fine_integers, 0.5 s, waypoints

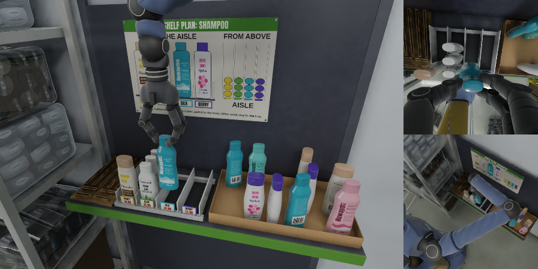R 664 -140 270, 0 -1 -100, 0 -100 1, 25, tips 0 -24 176, 15 25 178, -15 21 177. Base. Camera 59 -416 605, 87 23 -45, 24 -97 -2
66440,-14005,27014,31330,24,-9,2462,0,-2436,17559,1517,2481,17771,-1517,2072,17725,0,0,0

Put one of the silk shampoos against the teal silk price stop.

65465,-14188,21313,31186,-221,6,1006,0,245,16369,1517,84,16873,-1517,101,16932,0,-3,2
